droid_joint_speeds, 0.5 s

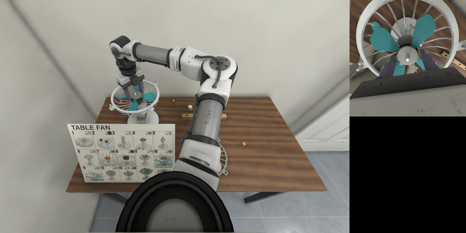R joints 25 102 -92 91 -78 88 21, 757 194 241, 0 0 -100, 69 -72 0, 64. Torso joints 678. Base. Head 0 52. Camera 246 0 703, 62 0 -78, 0 -100 0

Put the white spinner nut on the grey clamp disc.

[0.13, 0.09, 0.11, -0.06, 0.09, 0.12, -0.26, 0.42, 0.000, 0.000, 0.000, 0.000, 0.00, 0.00]
